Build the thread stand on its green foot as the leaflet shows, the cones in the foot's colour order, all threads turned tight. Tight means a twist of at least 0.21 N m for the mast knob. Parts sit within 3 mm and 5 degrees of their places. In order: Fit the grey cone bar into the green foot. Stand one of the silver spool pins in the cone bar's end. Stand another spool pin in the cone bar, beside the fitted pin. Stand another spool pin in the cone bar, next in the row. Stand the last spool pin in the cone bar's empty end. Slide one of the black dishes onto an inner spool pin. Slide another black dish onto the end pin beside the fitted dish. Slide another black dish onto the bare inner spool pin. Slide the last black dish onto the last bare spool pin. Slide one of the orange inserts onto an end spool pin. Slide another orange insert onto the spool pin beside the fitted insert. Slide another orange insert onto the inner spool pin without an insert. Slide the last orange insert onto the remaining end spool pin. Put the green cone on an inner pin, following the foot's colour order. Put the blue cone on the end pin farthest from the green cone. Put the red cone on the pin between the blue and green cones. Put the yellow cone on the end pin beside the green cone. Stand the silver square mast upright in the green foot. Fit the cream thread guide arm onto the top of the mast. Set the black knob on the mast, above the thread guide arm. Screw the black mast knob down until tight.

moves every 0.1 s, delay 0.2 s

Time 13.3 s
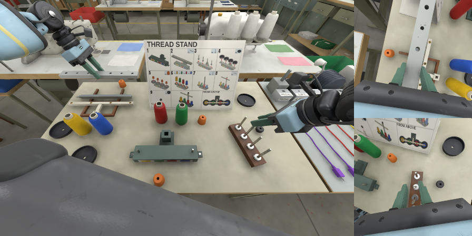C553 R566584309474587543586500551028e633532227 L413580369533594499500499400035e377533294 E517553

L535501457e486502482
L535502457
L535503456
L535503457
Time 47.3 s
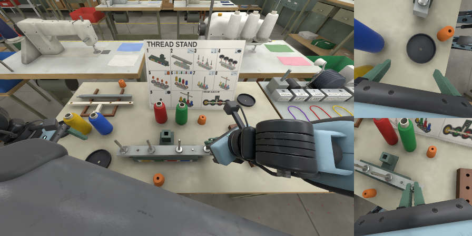C553 R524591292472586542584501554007e615554253 L410605287533594499500499400110e353554221 E517553

hold
R500498500 L501500500
R500489500 L504499499500503499500
R501476500500501500500 L508498498500507497500
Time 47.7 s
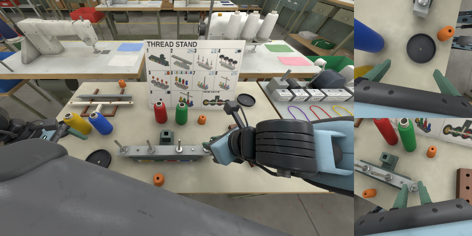C553 R524591292472586542584501554026e615554253 L410605287533594499500499400110e353554221 E517553

R503462500500503500500 L513497497500512496500
R508453500500505499500e502466503 L517496496499515495500
R519454501500506499500 L519497494499517494500
R531463501500506500500 L519497494499518494500e498498519
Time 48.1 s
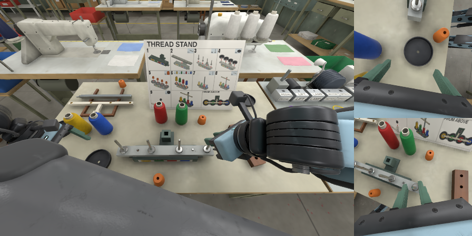C553 R524581292472586543585501553026e615549255 L414604286536593495490499401110e352553223 E517553

R543478502499506500500 L520499494498518494500e499499524
R552492504499506500500 L518501494497516494500
R555499508500507500500 L513503496498513496500
R554500511500507500500 L507504497499509497500
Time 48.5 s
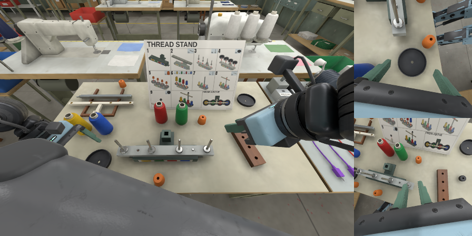C553 R537565293477586545589501545026e622539247 L422603283542589483464499407110e352552232 E517553

R554500513500507500500 L502504499499505498500
R553501514500507500500 L500502500
R552503515500506499500
R550506515500505499500
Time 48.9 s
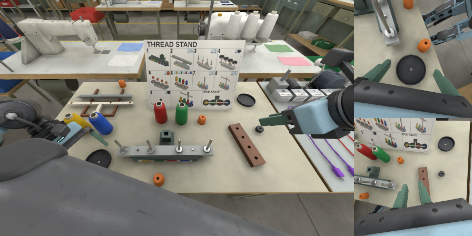C553 R561565297481586547594502535026e632541229 L426605282543586474450499413110e351551238 E517553

R536510511500504500500e505501482
R519512506
R507507502500501499500
R502503500
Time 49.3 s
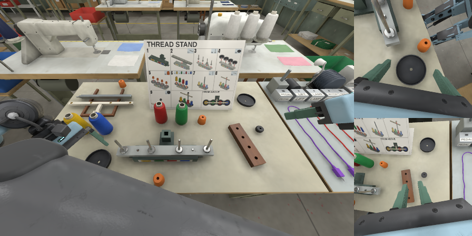C553 R581568303485586548596502528026e636542218 L426605282543586474450499413110e351551238 E517553

hold
hold
L501512500
L501524499500500501500
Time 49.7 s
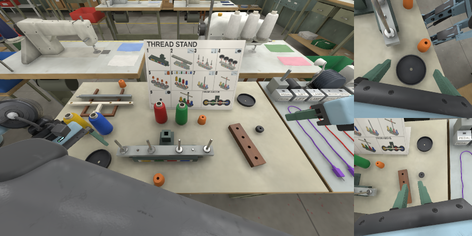C553 R583569304486587548596501527026e636543217 L426605282543586474450499413110e351551238 E517553

L500523500
L500515500
L500508500
hold
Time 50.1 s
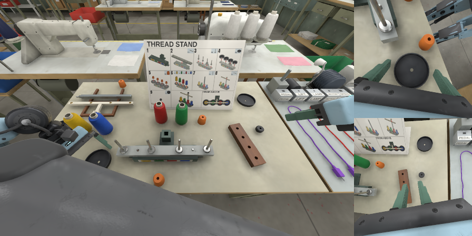C553 R583570304486587548596501527026e636543217 L426612282542587474450498413110e351549240 E517553

hold
hold
R500500500500500500540 L500500500500500500465
R500500500500500500540
R500500500500500500540
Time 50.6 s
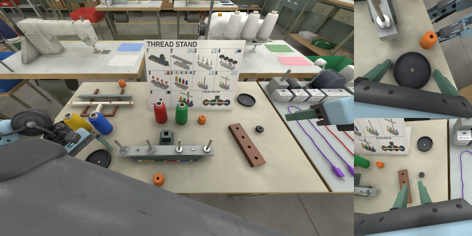C553 R583569304486587548596501527026e636543217 L426614282542587474450498413110e351549241 E517553

R500500500500500500540
R500500500500500500540
R500500500500500500538
hold
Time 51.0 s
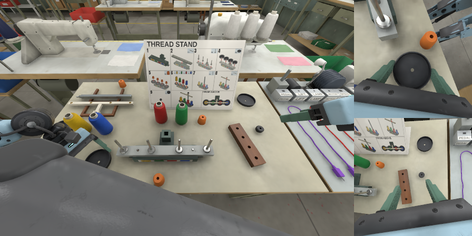C553 R583569304486587548596501527072e636543217 L426614282542587474450498413090e351549241 E517553

hold
hold
hold
R501502505 L500494500500501500500
R502506513500499500500 L500484500
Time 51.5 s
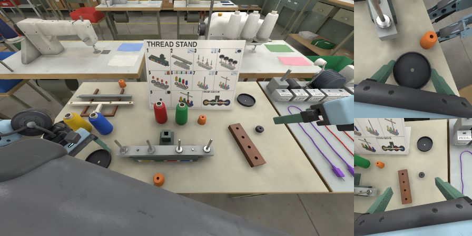C553 R583569304486587548596501527110e636543217 L426614282542587474450498413090e351549241 E517553

R503512524500498500500 L500471500500503500500
R504516535501496500500 L501459500500505500500
R505519542501495500500 L503452500500506500500e500501505
R506521543500495500500 L505450501499506500500e501500514
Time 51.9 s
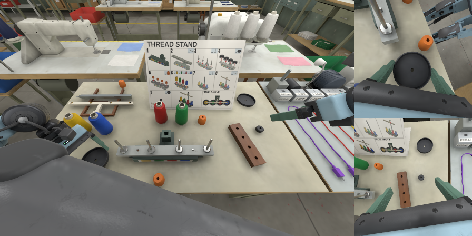C553 R584572310485587548596501528110e635544221 L426607282542587473448499414090e351549240 E517553

R505521544500495500500 L510452502499507500500e501494523
R505521545501495500500 L517456503500508500500e504486534
R506520544501495500500 L527467505500508500500e507481542
R506521543501494500500 L539482506499508499500
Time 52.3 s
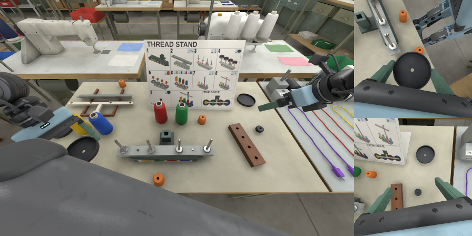C553 R586581328481587546593501536110e630549234 L428586282539587470441498420090e352548246 E517553

R505521544501494500500 L547492507499508499500
R505523544500495500500 L549497505500508499500
R505523542501496500500 L549498504500507499500e530474552
R505522538501496500500 L547498504500507500500
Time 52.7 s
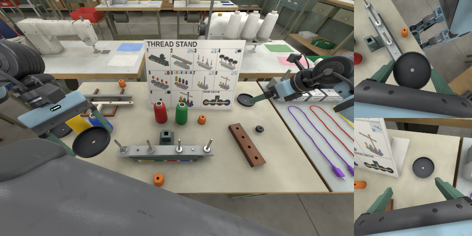C553 R589591350477586545590501545110e617553251 L446576285534587464430498429090e360535273 E517553

R505522532501496500500 L546498504500507500500
R503519522 L548499503500507499500
R501515512500499499500 L550499503500507499500
R501507505 L551499503500507499500e551484536
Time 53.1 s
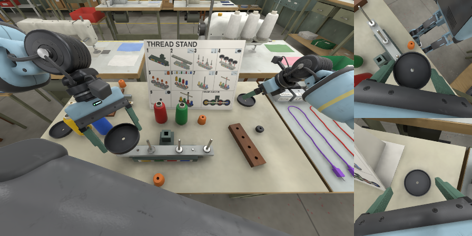C553 R591600364474586544587501549110e606555262 L464575286530587461423498436090e373527289 E517553

R500501502501500500500 L551501503500507499500
L551504503500506499500
L546507503500505499500
L532509502501504500500
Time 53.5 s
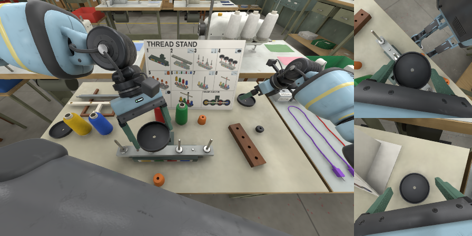C553 R591604367475586544586500550110e601556265 L486575288526587458417498445090e395521305 E517553

L518510501
L507506501500501499500e507499502
Le501499500
L500500501
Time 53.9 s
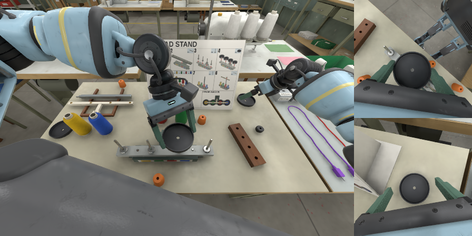C553 R591604367475586544586500550110e601556265 L501579288523587457413498450090e411522313 E517553

hold
R500504500 L500501500
R500515500 L500503500501500501500
R500524499499500500500 L500506501
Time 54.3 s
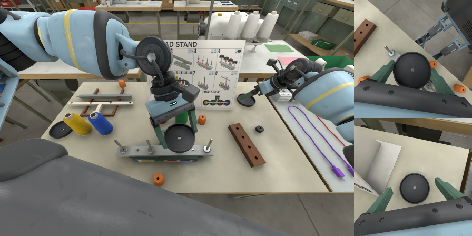C553 R591604367475586544586500550110e601556265 L501580289524587456413499450090e411522313 E517553

R500522499 L500509501
R500513500 L499513500
R500506500 L499518500
L500522500
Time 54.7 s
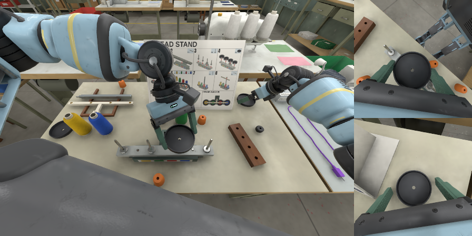C553 R591612367474586544586500550110e599559266 L501582289523587457413498450090e412523313 E517553

L501524500
L500524500e504507502
L500524500e503506503
L500522500e504510502
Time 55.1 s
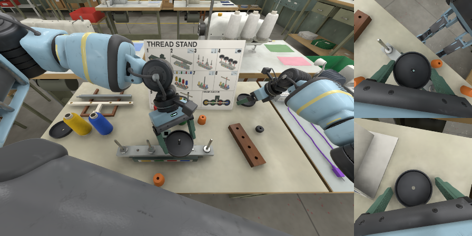C553 R591613367475586544586500550110e599560266 L501591289523587457413498451090e413528314 E517553

L500516500
R500500500 L500508500
L500503500
hold
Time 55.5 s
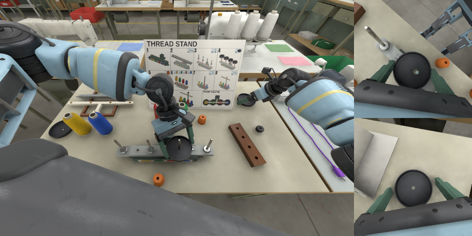C553 R591613367475586544586500550110e599560265 L501600289523587457413498451090e414531315 E517553

hold
R500500500500500500466 L500502500501500500519
R500500500
hold
